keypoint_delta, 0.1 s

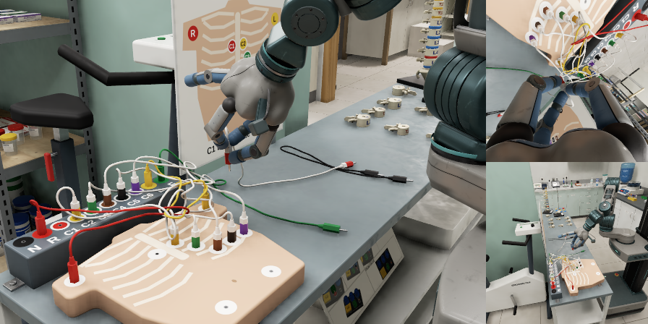R -23 280 759, -41 81 42, -55 -59 59, 126, tips 0 -27 162, 10 0 154, 0 119 142, -10 0 154. Base. Camera 459, 0 39 92, 100 0 0

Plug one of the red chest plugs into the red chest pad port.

R462501455489496513507491509t500502499i490500494r510500494 B500500500
